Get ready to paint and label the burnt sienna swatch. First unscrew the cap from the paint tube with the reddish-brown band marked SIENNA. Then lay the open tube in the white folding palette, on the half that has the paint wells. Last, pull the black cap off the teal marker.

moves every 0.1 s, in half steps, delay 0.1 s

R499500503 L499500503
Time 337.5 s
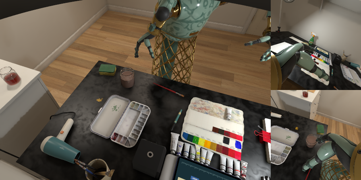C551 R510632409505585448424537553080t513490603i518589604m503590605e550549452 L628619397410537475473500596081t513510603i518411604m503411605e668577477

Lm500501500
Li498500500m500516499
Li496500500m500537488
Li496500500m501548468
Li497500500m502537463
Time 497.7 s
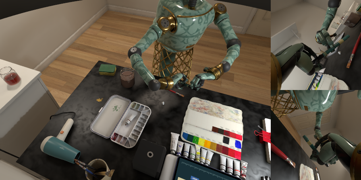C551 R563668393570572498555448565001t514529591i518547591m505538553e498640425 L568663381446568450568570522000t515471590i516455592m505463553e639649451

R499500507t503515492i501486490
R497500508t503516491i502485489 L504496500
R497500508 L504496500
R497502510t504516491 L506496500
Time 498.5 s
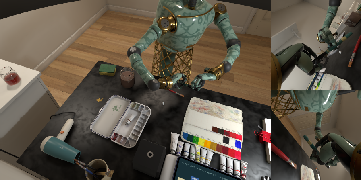C551 R562668394570572498555448565000t515529590i516547591m505538553e498640426 L569662380446568450568570522000t515471590i516454592m505463553e639649451

hold
hold
R502498504
hold
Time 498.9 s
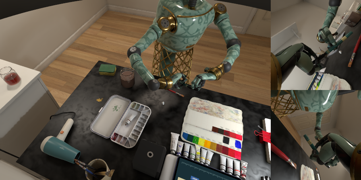C551 R562668394570572498555448565001t515529591i515547591m505538552e497639426 L569662380446568450568570522000t515471590i516454593m505463553e639649451

R502498504
hold
hold
R499500507 L503498501
R496502512 L506496498
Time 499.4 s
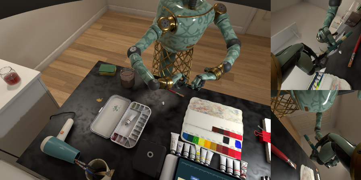C551 R562668394570572498555448565001t515529591i515547591m505538552e497639426 L569662380446568450568570522000t515471590i516454593m505463553e638649451

R493504514 L509494494
R493504514 L510494492
R493504516 L508494493
R493504516 L509494494
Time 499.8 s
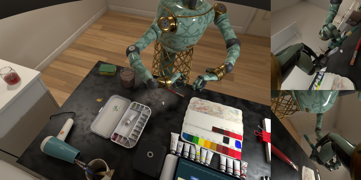C551 R561669396570572498555448565001t515529591i515547591m505538552e495638428 L571661377446568450568570522000t515471590i516454593m505463553e637648450

R494502513 L509494496
R496502510 L507494497
hold
R500500504
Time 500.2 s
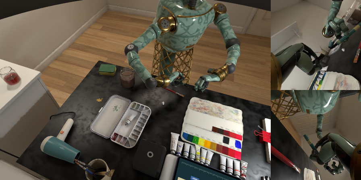C551 R559669398570572498555448565001t515529591i515547591m505538552e494638429 L572661376446568450568570522000t515471590i516454593m505463553e636648450

Lt502485492i504517486
hold
R501498502501502502500t500506497i502493496m500500501 L502498506502500499500t502487494i504515488
R500496496502506506500t499505498i501494497 L505498507507500497500t501489495i503513490
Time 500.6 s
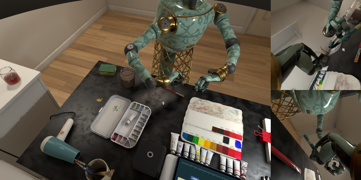C551 R559669398570572498556448565001t515529591i515547591m505538552e494638429 L572661376446568450568570522000t515471590i516455592m505463553e636647449

R497492482509514511500t499504498i501495497 L508496510513498495500t501491496i503512491
R492484454519530527500 L518496517526494489500t501492497i503511492
R487476425527546541500t501504499i501496498 L526498522538492482500t500493498i502510493
R486478406529558544500 L532504526546490479500t500494498i502509494
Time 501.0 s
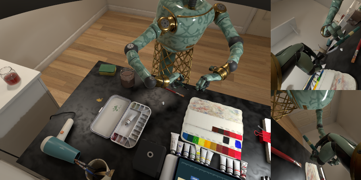C551 R558668393561579496568450553001t514528591i516547591m505538553e494636428 L574661377451576458571563531001t515472590i516455592m505463553e640643449

R483486399524562544500t501505498i501495498 L535512529547490477500
R482500397518564544500 L535522529544488476500i501508494
R481516400514566544500t501506497i501494497e551492460 L535534527544488476500t500494497
R484540412506564541500t501507497 L532552526541488475500t501495498
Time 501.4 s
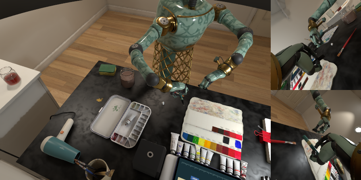C551 R553666371529595493596471508001t515528591i516547591m505538553e501632421 L582664383468593483576536554001t515472591i516455592m505463553e644629448

R488560429502558538500i501494496 L526566522537488474500
R493564455499544529500 L515564516528490478500
R495558478497528519500 L507554512518494486500i498506496
R498544494496516510500 L504540509510498492500
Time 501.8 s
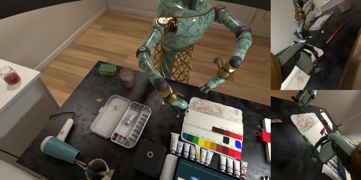C551 R549679354498600491593499464001t515529591i516547591m505538553e510633415 L588679387487599509574504567001t514473591i519456591m505463553e638628445

R501530502498508505500 L501528508
R502518506 L500516506
R502510506 L502508504500498500500
hold
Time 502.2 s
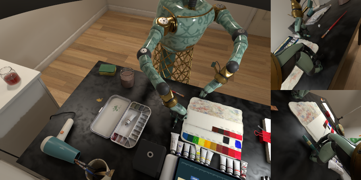C551 R549685353494599491591501459001t515529591i516547591m505538553e510635415 L588684388489599512574500567002t515473591i516456592m505463553e636631445

L500500506
hold
hold
Rt500505498i500496498 Lt501495498i501504497
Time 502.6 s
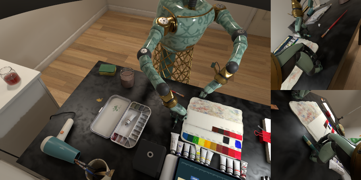C551 R549685353494599490591501459001t515529591i516547591m505538553e510635415 L588685388489599512574500568002t515473591i516456592m505463553e636631445

Rt500502499i500498499 Lt500498499i500501499
Rt500499500i500501500 Lt500501500i500499500
Rt500498500i500502500 Lt500503500i500498500
Rt500496500i500503500 Lt500504500i500497500
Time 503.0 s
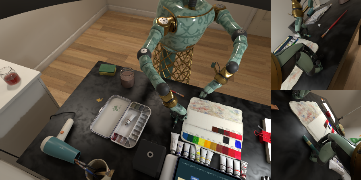C551 R549685353494599490591501459003t514527591i516548591m505538553e510635415 L588685388489599512574500568003t515474591i516454592m505463553e636631445

Rt500495501i500504500 Lt500505500i500496500
Rt500492500i499509500m500499504 Lt499507501i498489500m500501504
Rt500496500m500498506 Lt499503500m500500505
Rt500498499m500498506 Lm500500505
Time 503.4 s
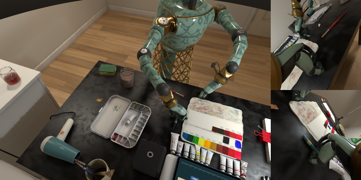C551 R549685353494599490591501459013t514521591i515556591m505537556e510635415 L588685388489599512574500568014t515480591i514445592m505463556e636631445

Ri499502500m500500505 Lt499499499m500500505
Rm500500504 Li500499500m500500504
R502492504 L500494506m500500504
R502482506498500501500 L500484506
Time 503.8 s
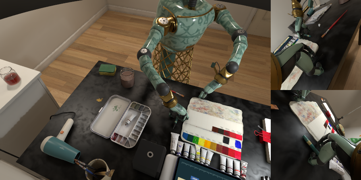C551 R549685353494599490591501459013t514521591i514557591m505536561e510635415 L588685388489599512574500568014t514480591i514442592m505463561e636631445

R501460513493500499500 L503468507
R500436517486498497500 L505450511
R499414530472498494500e448480532 L508430519
R498404544462498492500e434482550 L511416526
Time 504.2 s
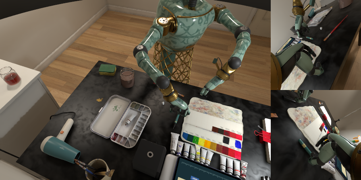C551 R549675354496598482592497460013t514521591i514557591m505536562e505631417 L589676389489599512574500568014t514479591i514442592m505463562e638627445

R499412550459496489500 L513412532
R500430548459496489500 L516420534
R502456536468496491500 L516440528
R504478520479496496500 L510462520
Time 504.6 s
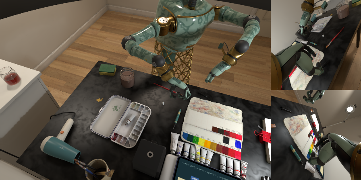C551 R548657363503588453591478466013t514521591i514557591m505536562e491627430 L592658395489599512573500568014t514479591i514442592m505463562e645615449

R504494509490498497500 L506482510
hold
hold
hold
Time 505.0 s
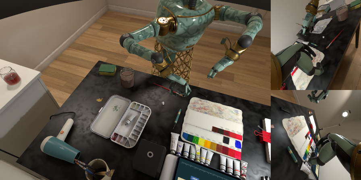C551 R549655364505585448591475468013t514521591i514557591m505536562e488626434 L593655396489599512573500568014t514479591i514442592m505463562e647612451

R502498504
hold
hold
hold
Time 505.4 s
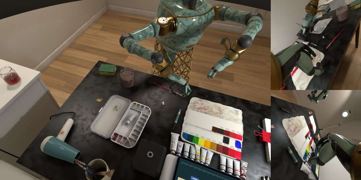C551 R549655364505585448591475468013t514521591i514557591m505536562e488626434 L593655396489599512573500568014t514479591i514442592m505463562e647612451

hold
hold
hold
hold
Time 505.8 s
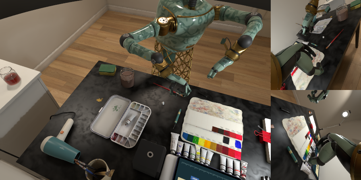C551 R549655364505585448591475468013t514521591i514557591m505536562e488626434 L593655396489599512574500568014t514479591i514442592m505463562e647612451

done
